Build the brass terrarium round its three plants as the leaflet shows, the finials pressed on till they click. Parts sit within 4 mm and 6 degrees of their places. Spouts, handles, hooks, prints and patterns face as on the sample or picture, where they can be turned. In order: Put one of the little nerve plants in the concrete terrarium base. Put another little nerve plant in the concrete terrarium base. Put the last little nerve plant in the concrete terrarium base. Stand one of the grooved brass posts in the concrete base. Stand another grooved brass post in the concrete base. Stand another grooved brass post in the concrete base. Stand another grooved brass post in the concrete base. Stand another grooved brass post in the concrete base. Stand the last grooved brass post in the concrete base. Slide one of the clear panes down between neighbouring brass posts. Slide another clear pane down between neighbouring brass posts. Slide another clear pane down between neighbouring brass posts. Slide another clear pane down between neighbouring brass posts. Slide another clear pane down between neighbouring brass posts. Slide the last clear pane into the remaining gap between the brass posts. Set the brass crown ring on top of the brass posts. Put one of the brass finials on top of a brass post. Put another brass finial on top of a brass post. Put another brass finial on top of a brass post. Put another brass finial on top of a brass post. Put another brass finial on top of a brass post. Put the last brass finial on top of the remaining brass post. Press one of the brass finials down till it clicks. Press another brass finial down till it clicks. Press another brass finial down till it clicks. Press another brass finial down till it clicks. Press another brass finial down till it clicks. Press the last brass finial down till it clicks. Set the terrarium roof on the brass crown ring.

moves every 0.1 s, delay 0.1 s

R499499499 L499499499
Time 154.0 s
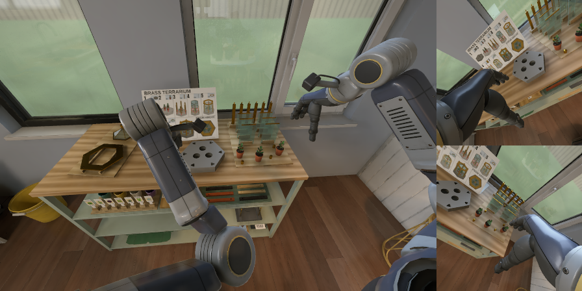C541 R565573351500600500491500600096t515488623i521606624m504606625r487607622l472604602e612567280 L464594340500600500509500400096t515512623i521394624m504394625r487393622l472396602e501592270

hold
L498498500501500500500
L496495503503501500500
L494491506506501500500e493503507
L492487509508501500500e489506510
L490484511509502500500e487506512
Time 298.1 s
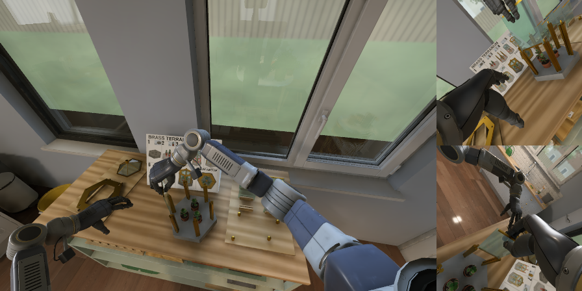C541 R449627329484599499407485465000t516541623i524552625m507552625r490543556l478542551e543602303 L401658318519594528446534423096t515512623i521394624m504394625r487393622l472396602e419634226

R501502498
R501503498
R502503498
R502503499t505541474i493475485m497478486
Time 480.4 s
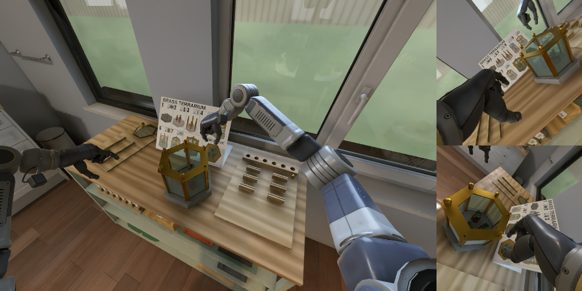C541 R496605372500600500410500544015t515526624i515568626m507543572r490541562l479539558e573580309 L396613345522594526440534428051t515498624i515408625m506456574r490460566l479461560e388608249

R552514497499502500500m500500502r500500502
R552516497500502500500r500500502
R551518497500502500500m500500501r500500502
R552519497500502500500r500500502e525513480
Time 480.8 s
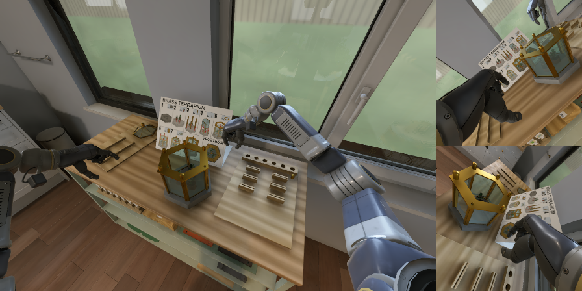C541 R519612371500600500412500547015t515525624i515568626m506543574r490540564l478539559e586588300 L396613345522594526440534428051t515498624i515408625m506456574r490460566l479461560e387608249

R552520497500502500500e523511480
R551520497500502500500e519511481
R550520498499502500500e516510481
R550521498500502500500e514509483
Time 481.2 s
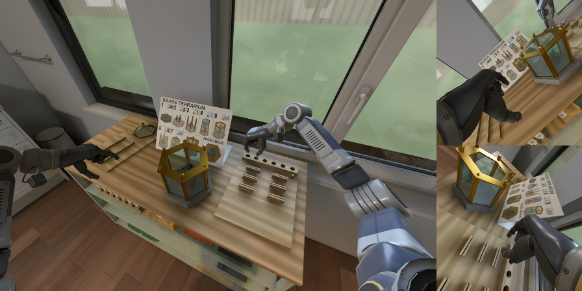C541 R541621370500600500413499549015t515525624i515568626m506543574r490540566l478539559e595593291 L396613345522594526440534428051t515498624i515408625m506456574r490460566l479461560e387608249

R550521497500502499500
R550522497500502499500
R550522498500502500500
R549523497500502500500
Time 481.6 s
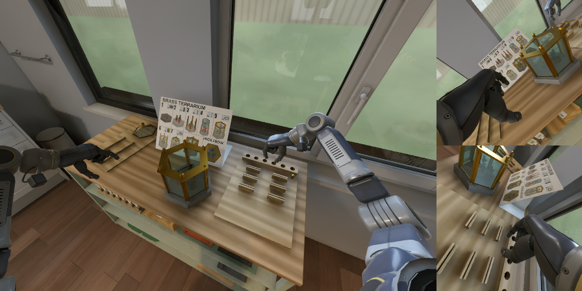C541 R563630369500600500415500552015t515525624i515568626m506543574r490540566l478539559e600597284 L396613345522594526440534428051t515498624i515408625m506456574r490460566l479461560e387608249

R546523497500502500500e506501492
R542524498500502500500
R536523498500502499500
R527521498
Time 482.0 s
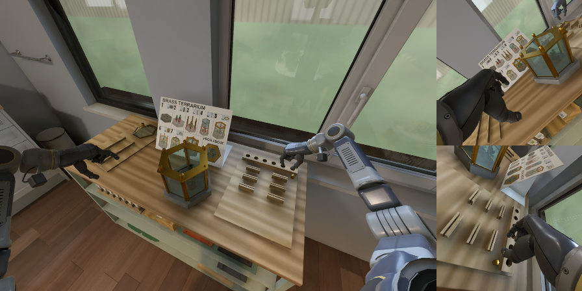C541 R580640369499600500416500554015t515525624i515568626m506543574r490540566l478539559e601597281 L396613345522594526440534428051t515498624i515408625m506456574r490460566l479461560e387608249

R519518498500501500500
R511514499
R505508499
R501503499
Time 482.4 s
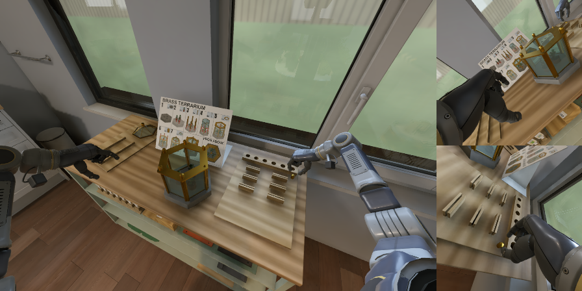C541 R589649368499600500417500556015t515525624i515568626m506543574r490540566l478539559e600599281 L396613345522594526440534428051t515498624i515408625m506456574r490460566l479461560e387608249

R500501499
hold
hold
hold
hold
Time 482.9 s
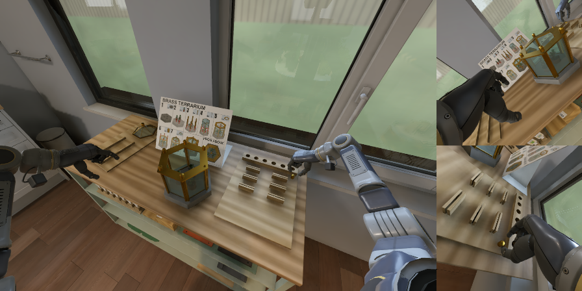C541 R590649368500600500417500556015t515525624i515568626m506543574r490540566l478539559e600599281 L396613345522594526440534428051t515498624i515408625m506456574r490460566l479461560e387608249

hold
R499499499
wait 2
R500499499
hold
R500500499
R499506499
R499513498500500499500
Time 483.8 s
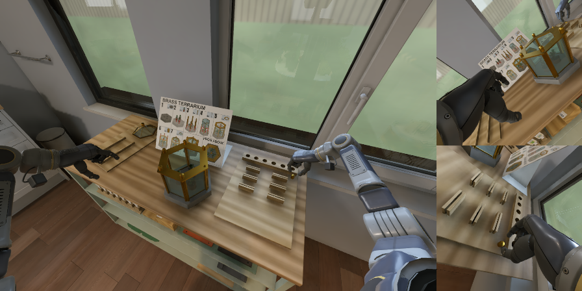C541 R589650368500600500417500556015t515525624i515568626m506543574r490540566l478539559e600599282 L396613345522594526440534428051t515498624i515408625m506456574r490460566l479461560e387608249

R499516498
R500515499
R500509499501501500500
hold
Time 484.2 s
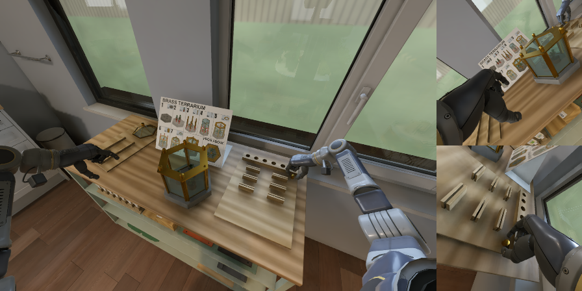C541 R589657368500600500417500556015t515525624i515568626m506543574r490540566l478539559e598601281 L396613345522594526440534428051t515498624i515408625m506456574r490460566l479461560e387608249

hold
hold
Rt500503500i500495500
R500499499499499501500t500504500
Rt500504500i500494500
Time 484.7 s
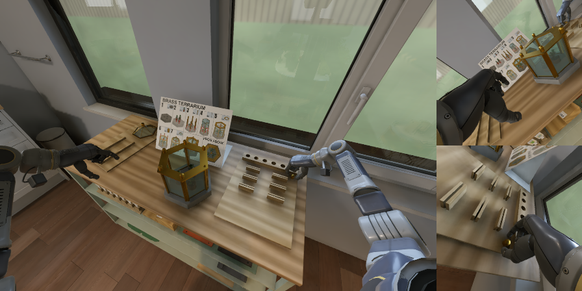C541 R589657368500600500417500556013t515527624i515566626m506543574r490540566l478539559e598601282 L396613345522594526440534428051t515498624i515408625m506456574r490460566l479461560e387608249

R500499499500500500500t500504500i500494500
Rt500503500i500494500
Rt500503500i501494500
Rt500501500i500497499
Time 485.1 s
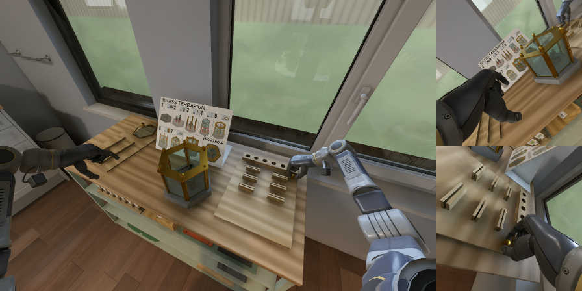C541 R589656368500600500417500556006t515531624i515560626m506543574r490540566l478539559e598601282 L396613345522594526440534428051t515498624i515408625m506456574r490460566l479461560e387608249

Rt500507498i501492497m500500499r500500499
Rt501514496i502487495m500500497r500500497l501500497
Rt502518494i503484494
Rt502516495i503486495m500500497r500500497
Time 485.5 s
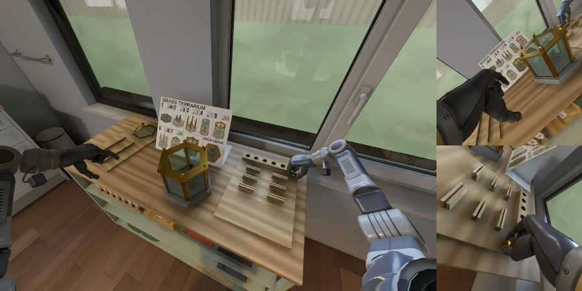C541 R589657368500600500417500556005t515531624i516558625m506544573r490540565l479539558e598601282 L396613345522594526440534428051t515498624i515408625m506456574r490460566l479461560e387608249

R500498499t502514496i502486495m500500497r500500497l501501498
R500496499t502512497i502487496m500500497l501501498
R500490499i501488496m500500497r500500497l500500498
R499485499t502511497i502489496m500500497l500500498
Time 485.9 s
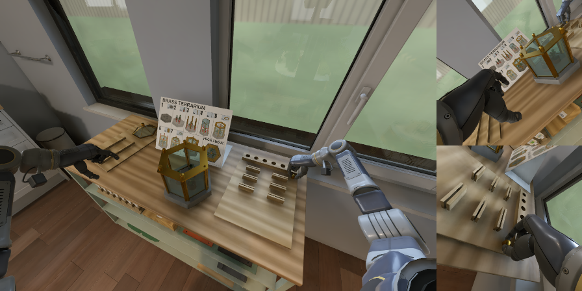C541 R589656368500600500417500556004t515532624i516558626m506544569r490540561l479540555e599601282 L396613345522594526440534428051t515498624i515408625m506456574r490460566l479461560e387608249

R494479498i501489496m500500497r500501497l500500498e506493498
R488474496t501511497m500500497l500501498
R477471494t501510497i501490497m500500497r500501498
R466471493m500501498l500501499
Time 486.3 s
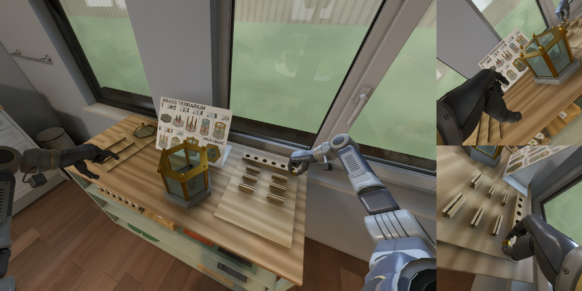C541 R585646367500600500417500556004t515531624i516558625m506544565r490541558l479540552e601600279 L396613345522594526440534428051t515498624i515408625m506456574r490460566l479461560e387608249

R458473491m500501498r499501499l500501499
R454473490r499501499e501500500
R453474490e500498503
R453475490e497497506
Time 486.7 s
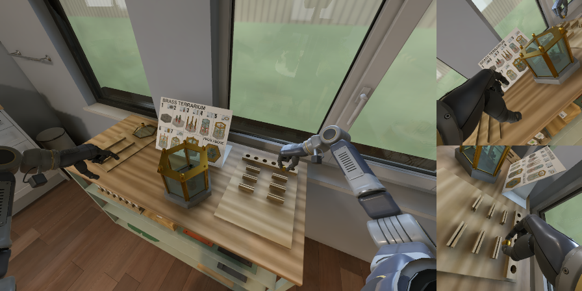C541 R567634364500600500417500556005t515531624i516558626m506545563r490542557l478541551e602600279 L396613345522594526440534428051t515498624i515408625m506456574r490460566l479461560e387608249

R452476490e494497509
R452477490500501500500e493496512
R451478490e492494515
R451478490e490492518
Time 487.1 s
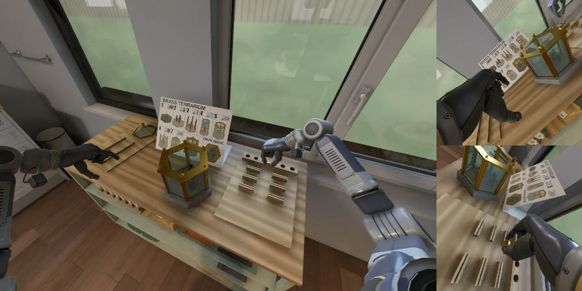C541 R546624360501600500418501557005t515531624i516558626m506545563r490542556l478542551e599598283 L396613345522594526440534428051t515498624i515408625m506456574r490460566l479461560e387608249

R451478490500500501500e487491520
R451479489e485490521
R451479489e483488523
R451480490e480487524
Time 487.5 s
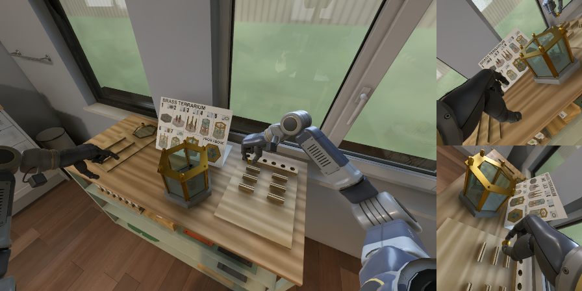C541 R524615356500600500418500557005t515531624i516558626m506545563r490542556l478542551e593594292 L396613345522594526440534428051t515498624i515408625m506456574r490460566l479461560e387608249

R450481490e476487524
R450482489e474486523
R453485489500501500500e472486522
R456489490e472488519
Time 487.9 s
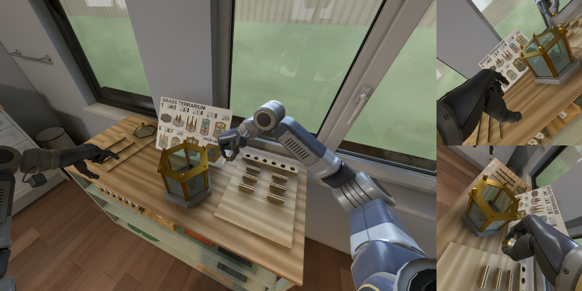C541 R502607352500600500418500557005t515531624i516558626m506545563r490542556l478542551e583587302 L396613345522594526440534428051t515498624i515408625m506456574r490460566l479461560e387608249

R462495492e475493514
R470501493e480497509
R483508495
R494511498
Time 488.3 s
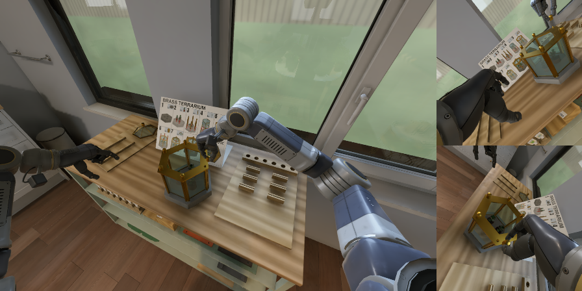C541 R487606349500600499418501557005t515531624i516558626m506545563r490542556l478542551e574586307 L396613345522594526440534428051t515498624i515408625m506456574r490460566l479461560e388608249

R499509499
R501505499
hold
hold
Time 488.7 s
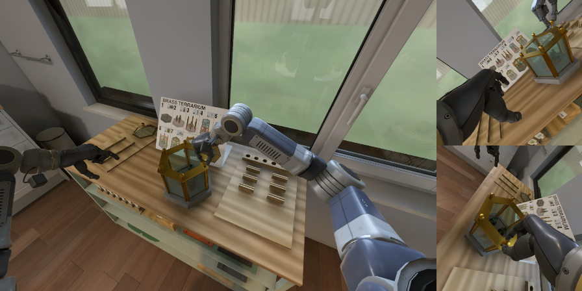C541 R485610349500600499418501557005t515531624i516558626m506545563r490542556l478542551e574587306 L396613345522594526440534428051t515498624i515408625m506456574r490460566l479461560e387608249

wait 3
R502499499
R503499499
hold
hold
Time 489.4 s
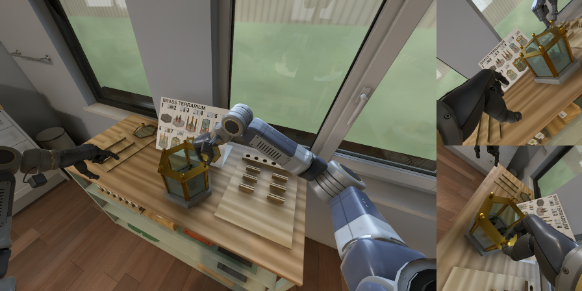C541 R486610349500600500418500557005t515531624i516558626m506545563r490542556l478542551e574587306 L396613345522594526440534428051t515498624i515408625m506456574r490460566l479461560e388608249

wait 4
R501500499
R500501500
R500502500
R500502500
R500502500
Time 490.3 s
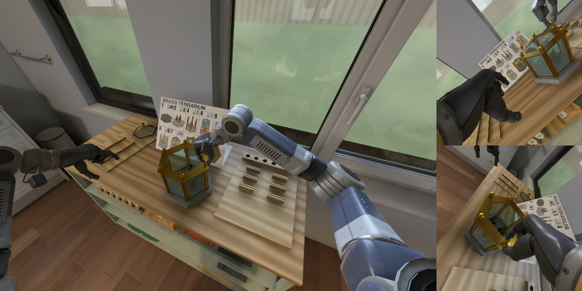C541 R486610349500600500418500557005t515531624i516558626m506545563r490542556l478542551e574588306 L396613345522594526440534428051t515498624i515408625m506456574r490460566l479461560e387608249

R501502499
R501502499
R501503499
R501503499
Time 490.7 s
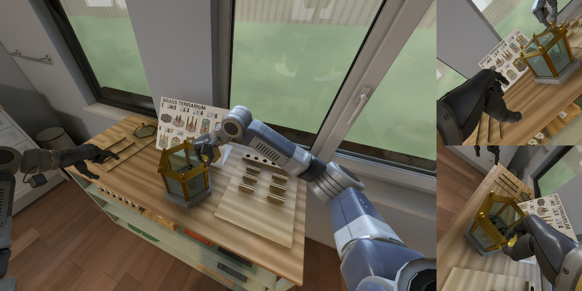C541 R485612350500600500418500557005t515531624i516558626m506545563r490542556l478542551e574589306 L396613345522594526440534428051t515498624i515408625m506456574r490460566l479461560e388608249

R501503499
R501503499
R501503499
hold
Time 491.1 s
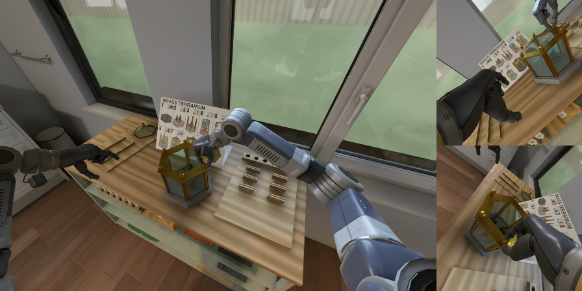C541 R485613349500600499418500557005t515531624i516558626m506545563r490542556l478542551e574590306 L396613345522594526440534428051t515498624i515408625m506456574r490460566l479461560e388608249

hold
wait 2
Li500499500m500500501
Lt500503500i502495500m499499511
Lt500508500i505491500m499487533
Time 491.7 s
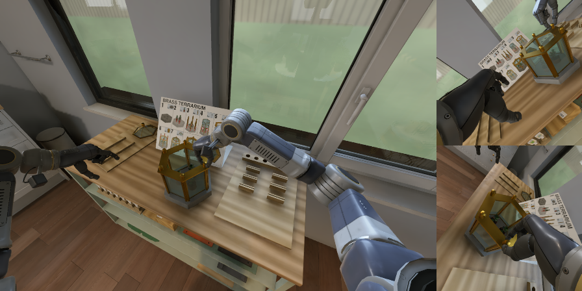C541 R485613350500600500418500557005t515531624i516558626m506545563r490542556l478542551e574590306 L396613345522594526440534428052t515499624i516407625m506457577r490460566l479461560e387608249

Lt500512499i506488499m499457547
Lt500511499i506491499m501443537
Li504496499m501453516
Lm501475502
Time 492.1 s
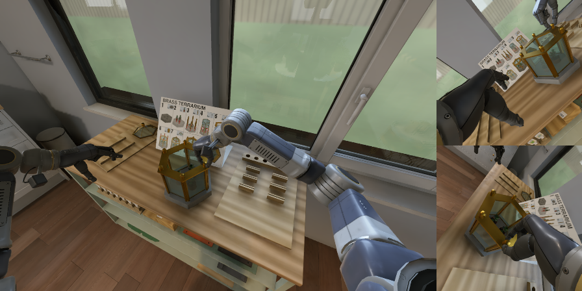C541 R485613350500600500418500557005t515531624i516558626m506545563r490542556l478542551e574590306 L396613345522594526440534428096t515512623i523395625m506403626r490460566l479461560e387608249

hold
Lm500497499
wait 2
Rt501507498i501493498r500501499 L501498499t500490501i500504500m500505500
R501499499t500502500i500498500r500501500 L502496499t500483501i500511500m500512500
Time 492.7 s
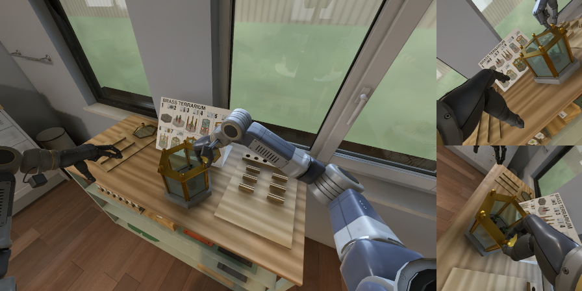C541 R485613350500600500418500557005t515531624i516558626m506545563r490542556l478542551e574590306 L396613345522594526440534428096t515510623i523399626m506395625r490460566l479461560e387608249

R501498499t500499500i500501500r500499500 L505491499t500484501m500512500
R501497499t500498500i500502500r500499500 L510486499500500501500t500487500i501506498m500512500
R502493499t500497500i500503500 L518484498499501502500t500486500i501508499m500512500
R502487499t500496500i499505500m500500501r500500501 L527483497498502502500t500487500i500512500m500512500
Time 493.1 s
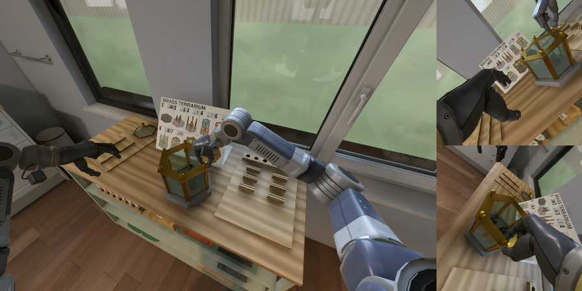C541 R486612349500600500418500557009t515529624i516560626m506545563r490542556l478542551e574589306 L400608344521594525439533428064t515490624i524411625m506412625r490460566l479461560e387607250

R504480498t500496500i499507499m500500502r500499504l501498503 L538483496498502502500t500489500i500513500m500512500
R509477497501501501500t500499500i499505499m500499507l500498505e506488502 L545484496497503503500t500497500i500511500m500511500e499495509
R522478494502502502500t500501500m500499504r500499506l500499504 L550486496497504503500t500498500i500505500m500505500e499493512
R535483491502503503500m500499507l500500502 L553486495497504503500t500502500i499500500m501500500e501492516
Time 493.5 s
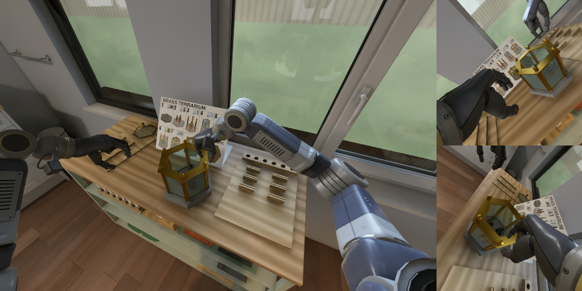C541 R490603348499600501419498559014t515526624i515567625m506544568r490540561l478540555e578585306 L418602343518596520435527429041t515481624i524425625m506425625r490460566l479461560e387604254

R544489489502503504500m500500505r500500504l500500502 L555488495497504503500t500496500i500502500m500501500r500500499l500499499e503492519
R549494488503503504500i500499500m500500505r500500502 L555490495496504503500t500498500m500502500r499500500l500499500e504490522
R551497487503504504500r500500502l500500502 L555491495497503503500t500497500i500502500e505488525
R551499487503504504500 L555492495497503503500t500501500m501500500r500500501
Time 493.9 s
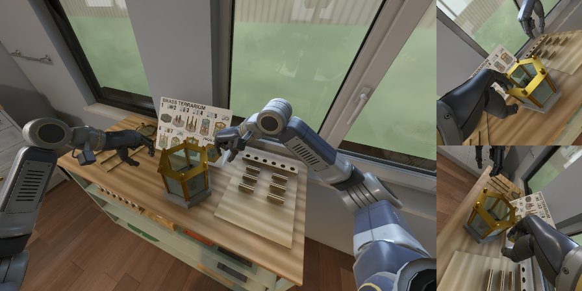C541 R510600344493600506423491563013t515527624i515567625m507543573r490540565l478540557e593591294 L441597341514598514430520432038t515479624i524427625m506426625r490460566l479460559e388600263

R551501487503504504500r500500501l501500502 L554493495497504504500t500501500m500501500
R551502487503504504500 L554493495497504504500
R551502487503504504500e520520455 L554494495497504503500
R551503487503504504500m500500501e516519454 L554495495497504503500
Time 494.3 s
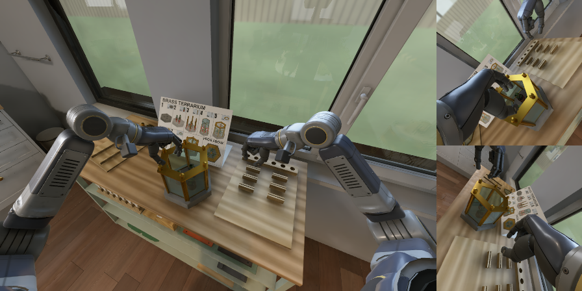C541 R532600339487598512428482567013t515527624i515567625m507543573r490540566l479540559e604601275 L465594339509599509425512435038t515480624i523426625m506427625r490460566l479460560e394593277

R551504487504504504500e509520455 L554496495497504503500
R550505487504504503500e504520457 L553497495497504504500
R550506487503504503500e499518460 L551499495498504504500
R549507488503504503500e495517463 L548502495498503503500
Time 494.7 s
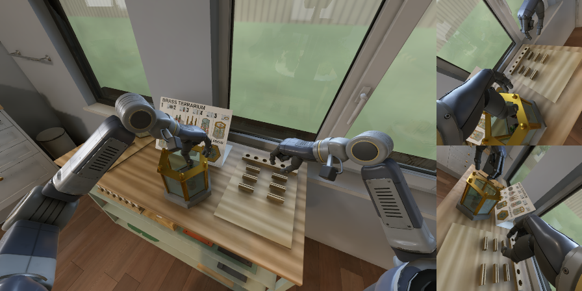C541 R554603334482597519433474570013t515527624i515566625m507543574r490540566l479540559e605610255 L488593337503600504421505439038t515480624i523426625m506427625r490460566l479460560e406585291

R547509488503504503500e492516467 L541505496498503502500
R543510488503503503500e491514472 L533507496498502502500
R536512490503502503500e491512478 L522509497499501501500
R528513492502502502500 L513510498500501501500
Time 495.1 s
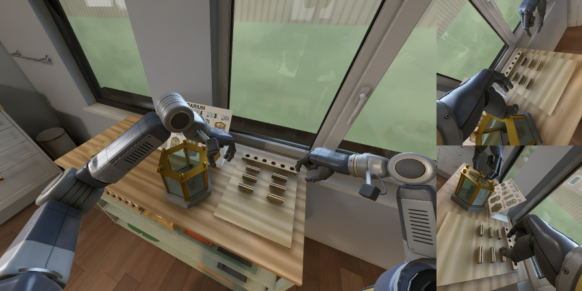C541 R571607330478595524438468571013t515527624i515566625m507543574r490540566l479540559e602616244 L502596335500600501419500442038t515480624i523426625m506427625r490460566l479460560e415582297

R518513495501502501500 L505508499
R510511497501501500500 L500504499
R504508498
R500504499
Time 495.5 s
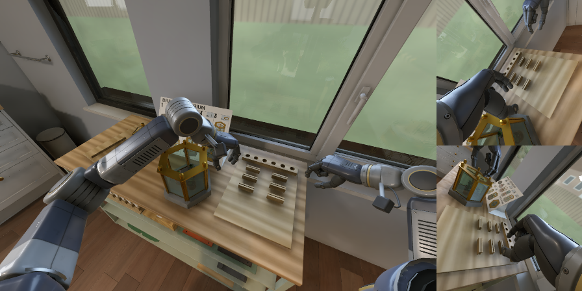C541 R578612328477594527440465572013t515527624i515566625m507543574r490540566l479540559e598620238 L504599336499600501418500442038t515480624i523426625m506427625r490460566l479460560e417583298

R499501499
hold
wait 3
R497499499 L498500498
hold
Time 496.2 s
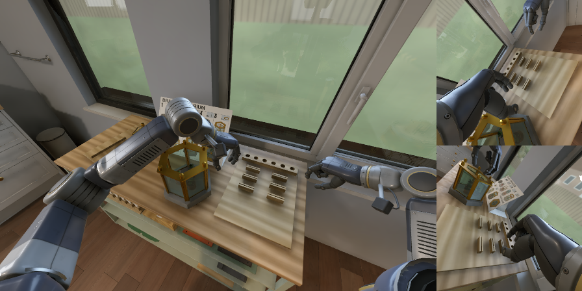C541 R578613328477594526440465572013t515527624i515566625m507543574r490540566l479540559e597620238 L504599335499600501418500442038t515480624i523426625m506427625r490460566l479460560e417583298

hold
hold
hold
B501505497
B504514491
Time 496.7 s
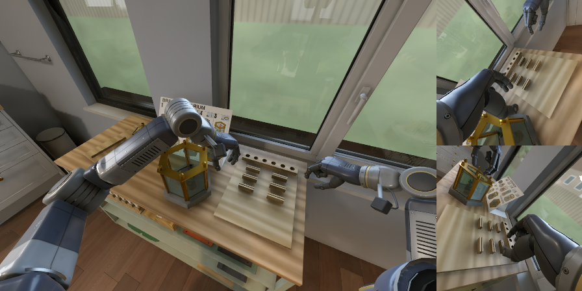C541 R578613328477594526440465572013t515527624i515566625m507543574r490540566l479540559e597620238 L504599335499600501418500442038t515480624i523426625m506427625r490460566l479460560e417583298

B507523486
R494498499 L494499500500500499500 B509530482
B511537477
B513544472
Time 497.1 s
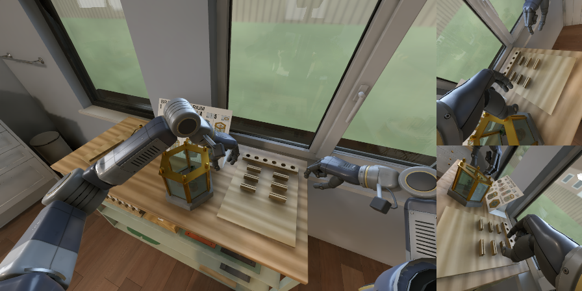C541 R577613328477594526440465572013t515527624i515566625m507543574r490540566l479540559e595621238 L503599336500600501418500442038t515480624i523426625m506427625r490460566l479460560e414584299

L501500498 B515550469
B516554466
B518558463
B519562461
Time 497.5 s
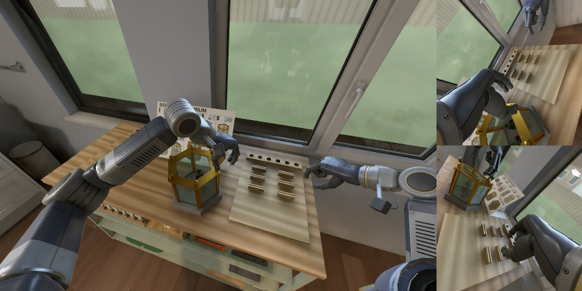C541 R577613328477594526440465572013t515527624i515566625m507543574r490540566l479540559e594621238 L504599335500600501418500442038t515480624i523426625m506427625r490460566l479460560e414584300

B520565460
B521567459
B521567458
B521566458
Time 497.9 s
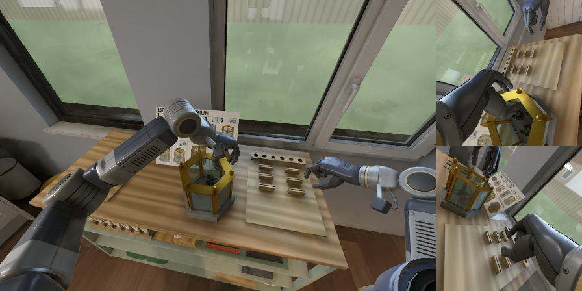C541 R577613328477594526440465572013t515527624i515566625m507543574r490540566l479540559e594621238 L504599336500600501418500442038t515480624i523426625m506427625r490460566l479460560e415584300

B520564459
B519562461
B518559463
B517555466
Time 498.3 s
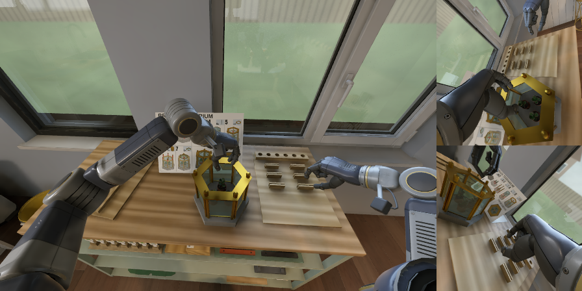C541 R578613328478594526440465572013t515527624i515566625m507543574r490540566l479540559e595621237 L504599335500600501418500442038t515480624i523426625m506427625r490460566l479460560e415584299

B515550469
B513544473
B511537477
R502500499 B509530481
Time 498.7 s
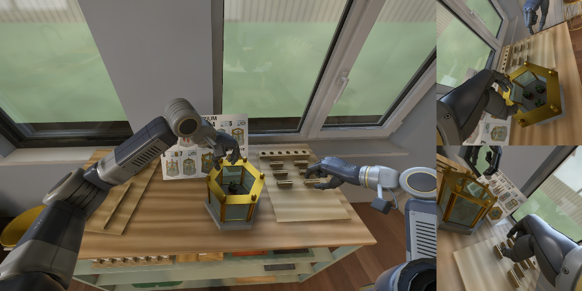C541 R578613328478594526440466572013t515527624i515566625m507543574r490540566l479540559e597621238 L504599335500600501418500442038t515480624i523426625m506427625r490460566l479460560e417584298

B506523485
B504515491
B502507496
hold
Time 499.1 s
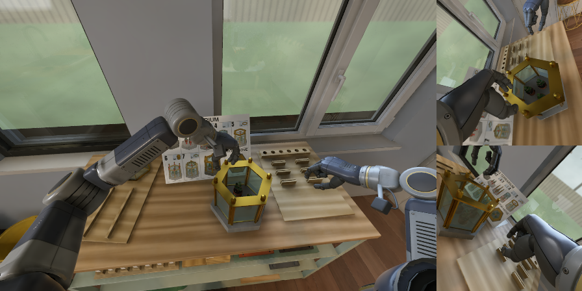C541 R578613328478594526440466572013t515527624i515566625m507543574r490540566l479540559e598621238 L504599335500600501418500442038t515480624i523426625m506427625r490460566l479460560e418584298

hold
hold
hold
hold
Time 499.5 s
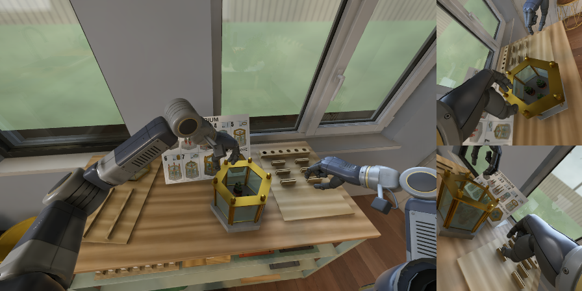C541 R578613328477594526440465572013t515527624i515566625m507543574r490540566l479540559e597621238 L504599335499600501418500442038t515480624i523426625m506427625r490460566l479460560e417584298

hold
hold
hold
R499499499
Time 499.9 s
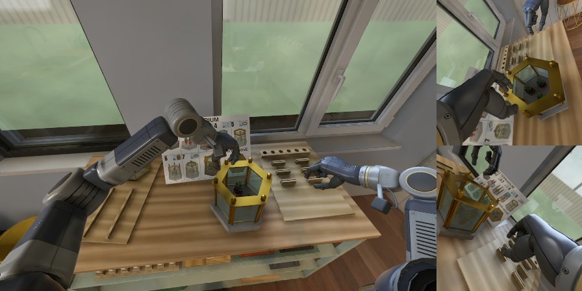C541 R578613328477594526440465572013t515527624i515566625m507543574r490540566l479540559e597621238 L504599335500600501418500442038t515480624i523426625m506427625r490460566l479460560e417584297

R498499499 L498501498
R497499498 L497504498
R496499498 L497506498
L497508498
